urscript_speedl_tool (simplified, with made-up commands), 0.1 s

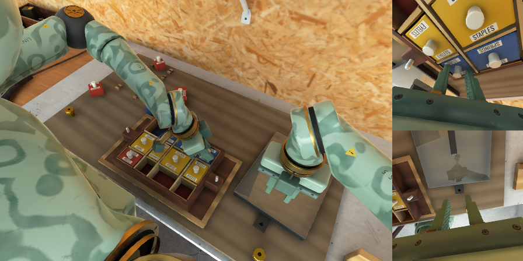R 178 483 223, 0 100 0, 85 0 -53, 30. L 33 570 386, 44 90 8, -19 1 98, 30. Base. Camera 639, 0 78 63, 100 0 0

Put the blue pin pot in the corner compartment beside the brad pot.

right: speedl(in_tool([0.030, -0.079, -0.001, 0.00, 0.00, 0.00]), a=5)
right: rq_move(172)
left: speedl(in_tool([-0.035, -0.002, -0.072, 0.00, 0.00, 0.00]), a=5)
left: rq_move(186)
set_base([0.000, 0.000, 0.00])
